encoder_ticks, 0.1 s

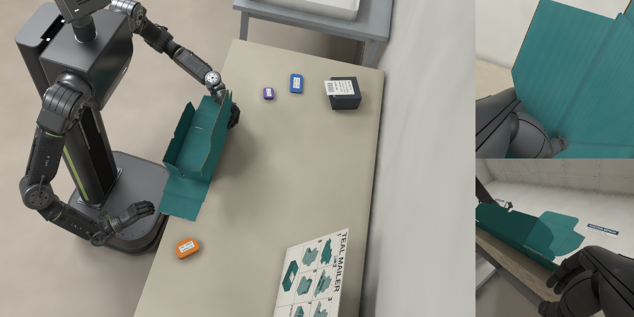R joints -17 44 -33 70 6 69 21, 311 -240 750, 61 65 -46, 31 34 89, 18, tips 12 24 105, 18 55 105, 3 55 105, -10 55 102, -23 57 92. L joints -1 35 -21 99 107 -22 -6, 486 126 885, 14 -93 -34, -98 -10 -15, 0, tips 13 -31 103, 18 -41 105, 4 -40 103, -10 -39 102, -23 -39 91. Torso joints 763. Base. Camera 795 -928 2373, -13 52 -84, 95 32 6
1858,2546,1672,2843,2113,2836,2282,18,12,24,105,18,55,105,3,55,105,-10,55,102,-23,57,92,2041,2450,1812,3176,3265,1792,1976,0,13,-31,103,18,-41,105,4,-40,103,-10,-39,102,-23,-39,91,763,0,0,2048

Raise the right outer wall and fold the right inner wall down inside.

1893,2542,1651,2806,2096,2849,2308,18,12,24,105,18,54,106,3,54,105,-10,55,102,-23,57,92,2043,2446,1808,3170,3263,1791,1973,0,10,-59,88,15,-17,90,4,-31,97,-9,-36,101,-23,-39,91,763,0,0,2048
